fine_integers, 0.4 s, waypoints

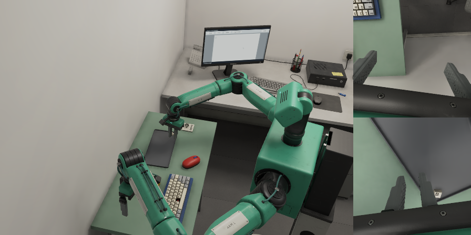R 665 -218 64, -1 0 -100, 100 -9 -1, 22. L 520 430 273, 0 0 -100, 0 100 0, 110. Base. Camera 34 1175 1317, 32 -74 -59, -90 -43 4
66543,-21825,6369,-23115,-21210,55,2200,52018,43012,27277,8,-31375,30,11000,0,0,0

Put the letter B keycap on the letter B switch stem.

70318,-28773,4328,-26230,-17207,86,2200,52007,42988,27297,7,-31378,25,11000,-9,-9,3
